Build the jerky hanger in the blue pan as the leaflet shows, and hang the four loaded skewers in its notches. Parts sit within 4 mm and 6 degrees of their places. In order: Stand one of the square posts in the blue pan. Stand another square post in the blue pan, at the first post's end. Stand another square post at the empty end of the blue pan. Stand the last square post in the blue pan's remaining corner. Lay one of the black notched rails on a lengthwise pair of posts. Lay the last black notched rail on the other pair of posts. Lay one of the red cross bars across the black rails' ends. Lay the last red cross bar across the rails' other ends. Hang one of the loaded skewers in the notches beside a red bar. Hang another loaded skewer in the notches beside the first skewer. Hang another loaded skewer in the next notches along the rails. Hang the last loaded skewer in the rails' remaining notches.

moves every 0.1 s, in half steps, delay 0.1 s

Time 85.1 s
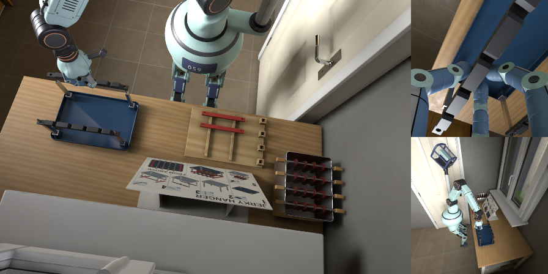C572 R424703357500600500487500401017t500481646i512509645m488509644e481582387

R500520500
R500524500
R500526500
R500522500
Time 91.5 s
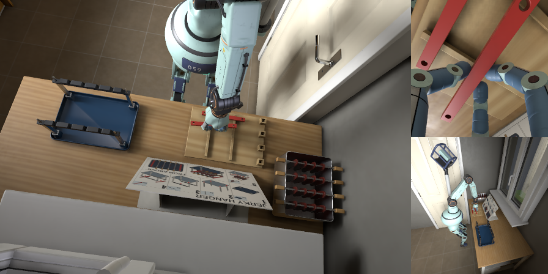C572 R535734333500600499499499400016t500480647i512509645m488509645e533589356

R401456501502470499500
R399458501502468499500
R399458501500468500500
R399458501501470502500
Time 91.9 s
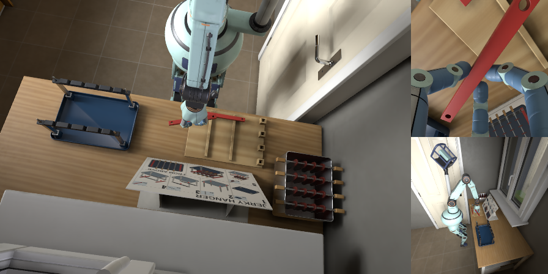C572 R514725333501600500521500402016t500480647i512508645m488509645e519582364

R399458501501470502500
R397460502501470502500
R397460500500470500500
R399460500500470500500
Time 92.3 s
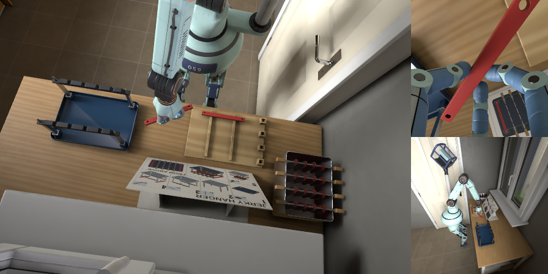C572 R492716334501600500542499409016t500480647i512508645m488509645e510578372

R397460502501470502500
R398462504501470502500
R399464501501470502500
R397466502501470502500
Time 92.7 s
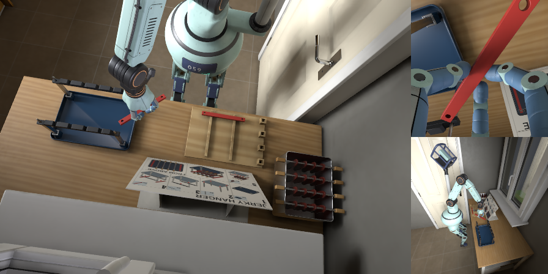C572 R469707335501600500561499421016t500480647i512508645m488509645e502577378

R396468504501470502500
R394472505498470501500
R394478505498470501500t500507497m502496498
R394484507501470502500
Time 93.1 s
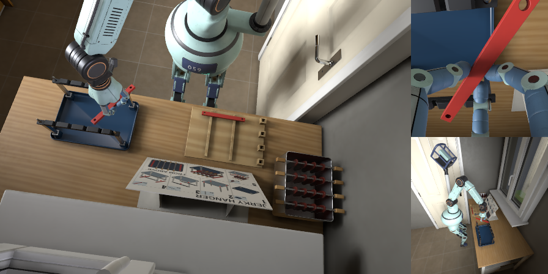C572 R446700336501600499577499436016t500480647i512508645m488509645e494579380

R393490509501468502500
R391498512500468500500
R394504513500470500500
R394506513499470502500
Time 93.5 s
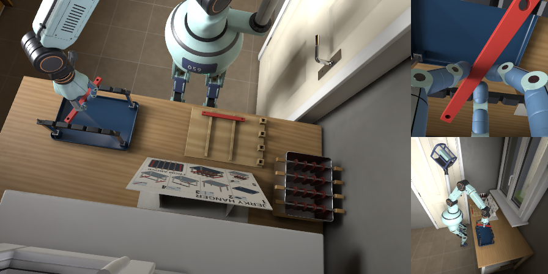C572 R423699338502600500590499456016t500481646i512508645m488509644e482585379

R394508513499470502500
R396508515499472502500
R404508513501474502500
R428504508501480502500
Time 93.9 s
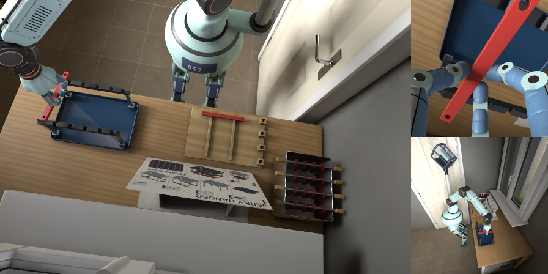C572 R400700341501600500597499477016t500481646i512508645m488509644e468596379

R452502504500486500500
R476500502
R494500500499498502500
R502500499
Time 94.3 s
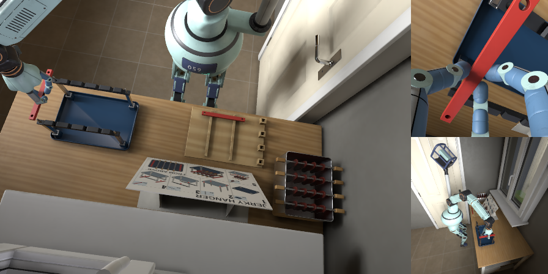C572 R391701343501600500599499486016t500481646i512508645m488509644e461603379

hold
hold
R501506498
R501512498m501496499
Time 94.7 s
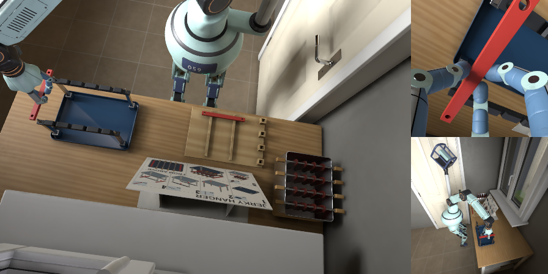C572 R391701342500600500599500486016t500481646i512508645m488509644e461603379

R502516499
R502518499
R502520499m503497498
R500520500
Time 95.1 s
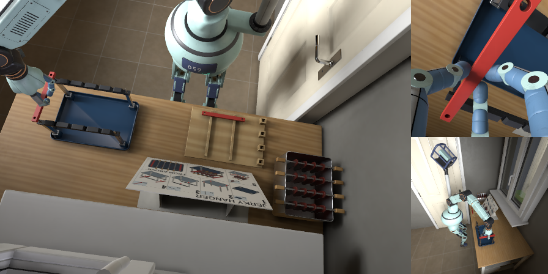C572 R392705342500600500599500486016t500481646i512509645m488508645e461604379

R500520500
R500520500
R500518500
R500514500
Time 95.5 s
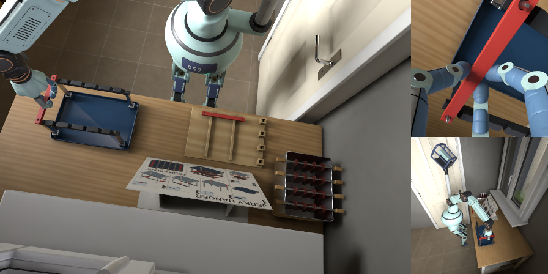C572 R392709342500600500599500486016t500481646i512509645m489509644e460606378

R500508500
hold
hold
R500500500t500503499i498498499m501498499
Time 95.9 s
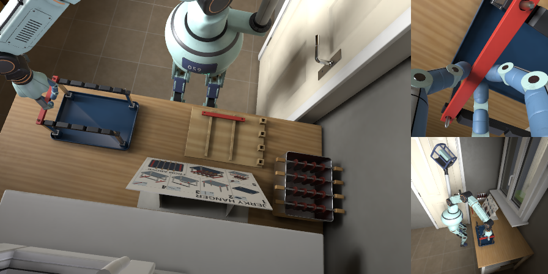C572 R392710342500600500599500486016t500481646i512509645m489509644e459607378

R500496500t500499500i500499500m500499500
R500478500t500498500i502501500m498501500
R506460500t500496500i504502500m496502500
R535454501500508500500t500490500i512506501m489506501
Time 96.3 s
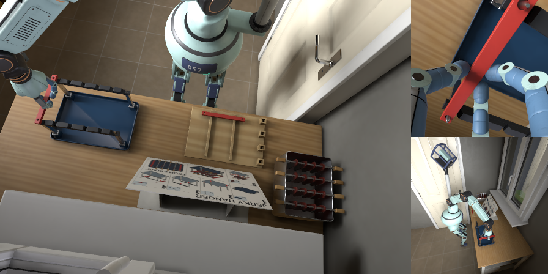C572 R392707342500600500599500486019t500479647i512509645m488509644e460606378

R570456500500520500500t500489500i513506502m487506502
R595462500500526500500t500492500i511505502m488505502
R606468501499528498500t500497500i507503501
R608476501499530498500
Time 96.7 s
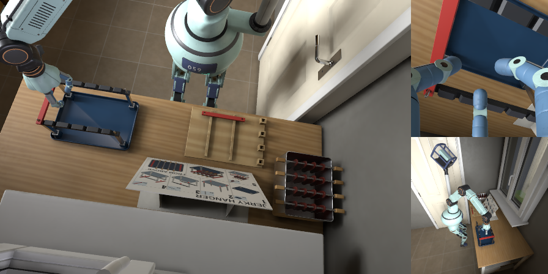C572 R408699342500600499596500471044t500468647i525515646m475515646e470593380

R607482499502530499500
R607488499502530499500m499500500
R607494499501530498500
R610500500501530498500m499500500
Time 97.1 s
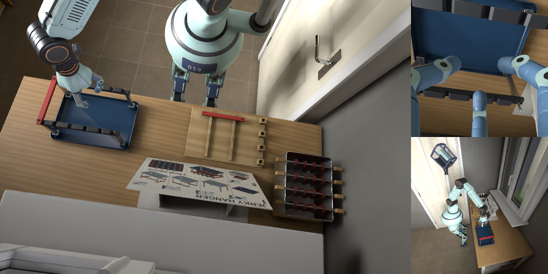C572 R431695342499600499587500450047t500468647i527516647m473516646e486581383

R607506499501530498500
R609512497499530498500
R607520497500530500500
R605526498502530499500
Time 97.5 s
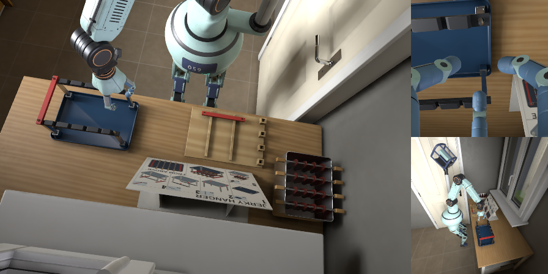C572 R455697341499600499573500432048t500468647i527516647m473516646e498575385

R605530498501530498500
R602532496499528498500
R600536497499528498500
R600542495500530500500
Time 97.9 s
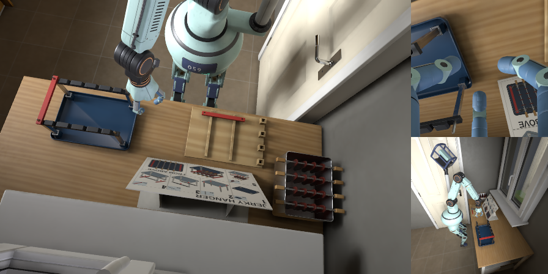C572 R478704340499600500557500418048t500468647i527516647m472516646e507573384

R600544495500530500500
R598546495499528498500
R598546497499528498500
R598546497499530498500
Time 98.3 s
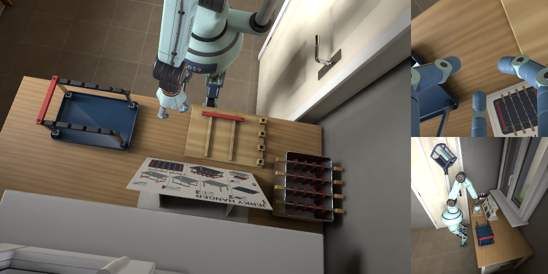C572 R499714339499600500538500407048t500468647i527516647m472516646e513574379

R598546497499530498500
R598546501500530500500
R599546505500530500500
R598546510499528498500
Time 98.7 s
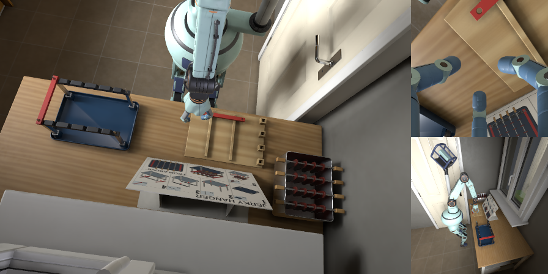C572 R521724339499600500516500401048t500468647i527516647m472516646e521579369

R595544517499528498500
R592544521499530498500
R585540523499528498500
R563532521499520498500
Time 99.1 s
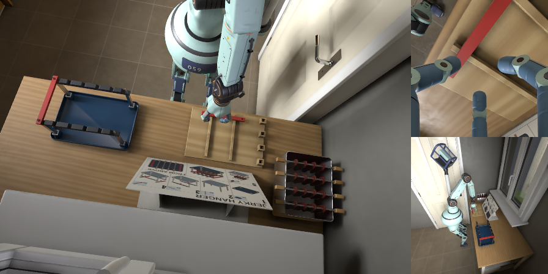C572 R541733343500600500495500400048t500468647i527516647m472516646e534585361

R543524516500514500500
R521512509
hold
hold
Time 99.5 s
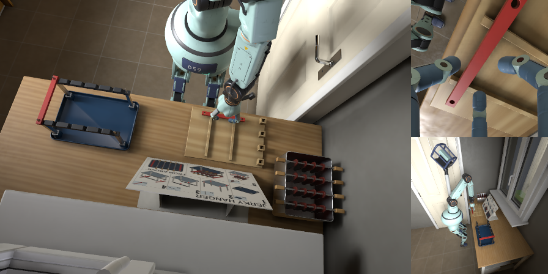C572 R550737345500600500486500401048t500468647i527516647m472516646e542589358

hold
R500502500
Rt500506500i495497500m505497500
R499510498498500501500t500512500i490494500m510494500
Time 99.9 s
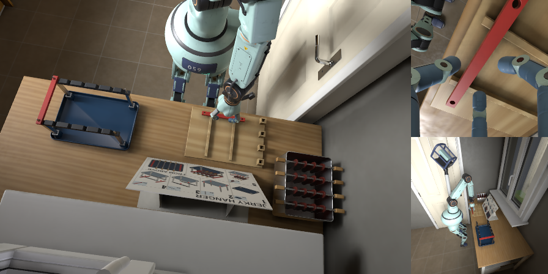C572 R549737345500600500486500401048t500468647i527516647m472516646e542589358

R499520498t500512500i490494500m510494500
R500524500t500512500i490494500m510494500
R500522500t500503499i496497499m504498499
R500522500t500507497i492495496m508496496e506518484
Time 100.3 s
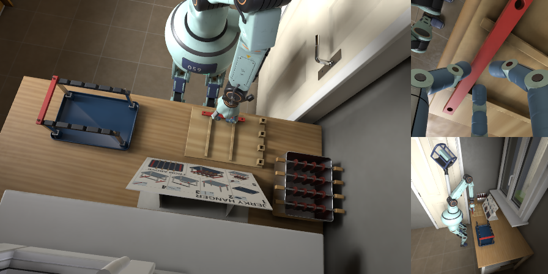C572 R549741345500600500486500401022t500482647i516510647m483510647e543592355

R501518504m506496497
Rt500508497i494495497m506495497
R502518499m504495498
Ri498496499m502496499
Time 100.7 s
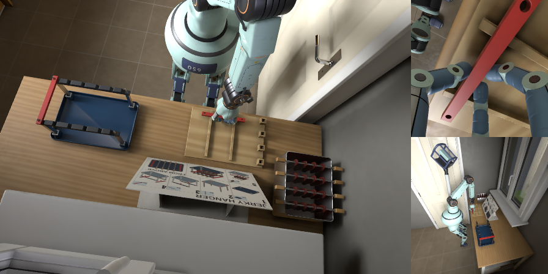C572 R550744345500600500486500401016t500481646i511509644m488509644e544595353

R501500502498500499500m501496499
R499500498i499494499m501495499
hold
hold
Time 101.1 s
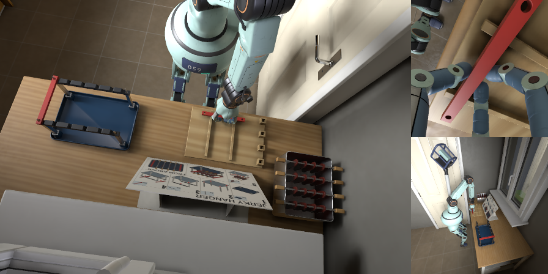C572 R550744345500600500486500401016t500482646i512509645m488509645e544595353

hold
R499492498i500494499m500494499
R499484498
R498480499500502500500
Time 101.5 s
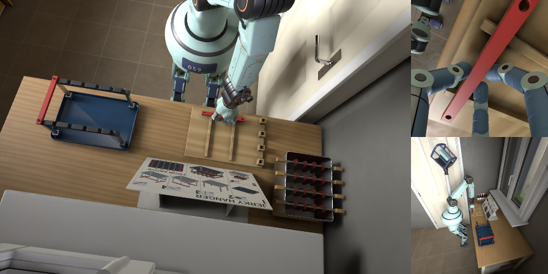C572 R549743345500600499486499401016t500481647i512509645m488509645e544594353

R493478496500504500500e489480515
R486476487500508500500i496496498m503497498e481478523
R481476492502512499500
R481460490500514500500
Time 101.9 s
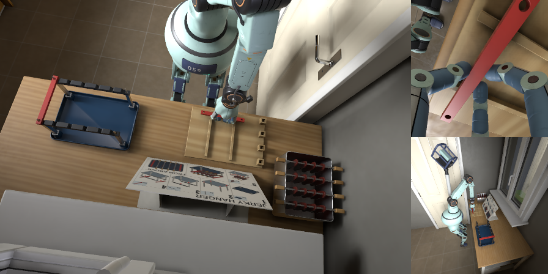C572 R548740344500600500483500401016t500481647i511509645m488509645e542592355

R473462482502518499500
R458456474502526499500
R443446471500534500500
R437442473500536500500
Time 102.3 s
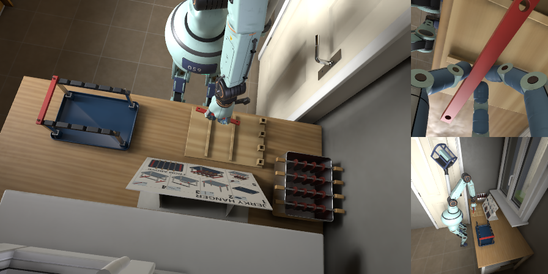C572 R540730340500600500467500406016t500481647i511509645m488509645e535585362

R433444474500538500500
R431448474500538500500
R430454477501538502500
R425456482501538502500
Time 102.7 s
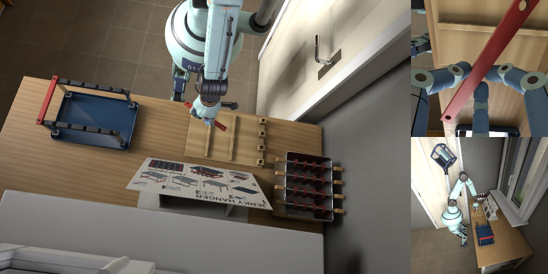C572 R525718335501600500442500419016t500481647i511509645m488509645e525578371

R422458487501536502500
R419462492501536502500
R414466495501536502500
R411468500501538502500
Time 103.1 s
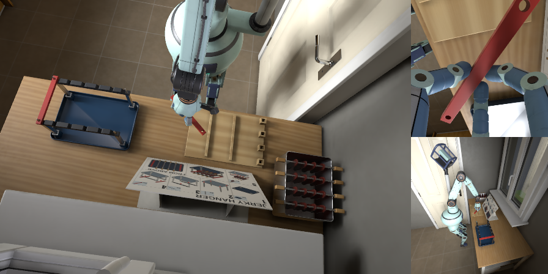C572 R508709333500600500421500438016t500481647i511509645m488509645e518574378

R410472503501538502500
R410474505501536502500
R408478505501536502500
R406482504501538502500
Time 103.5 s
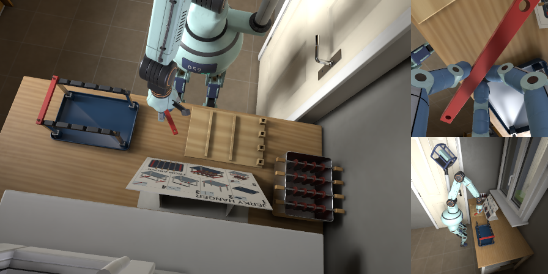C572 R488703333500600500407500463016t500481647i511509645m488509645e512573382

R408488503500538500500
R407492501500538500500
R409496499501536502500
R410504497501536502500
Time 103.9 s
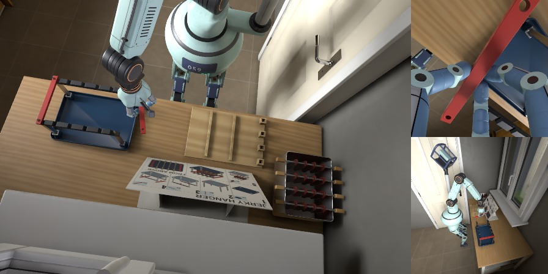C572 R468701334501600500400501490016t500481647i511509645m488509645e504574382

R421506498501532502500
R437508498501524502500
R462506497501516502500
R485502500
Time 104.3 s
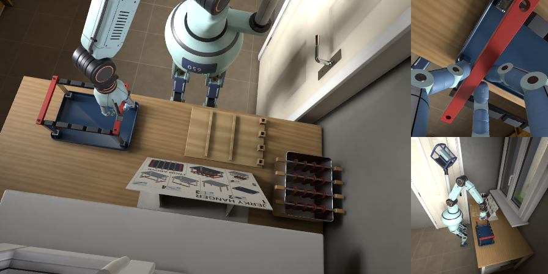C572 R452702334501600500401501512016t500481647i511509645m488509645e496579379

R496500501
R500500500
hold
R500500500498500501500
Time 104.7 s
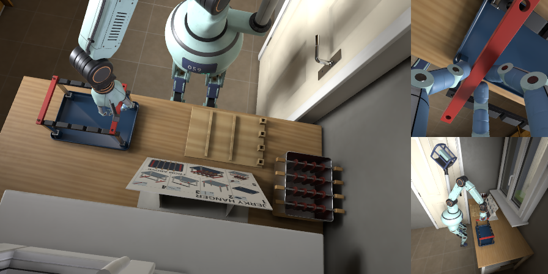C572 R451702334500600500401500513016t500481647i511509645m488509645e494579378

R501504504
R503508505498500501500
R502514501498500501500
R500518500
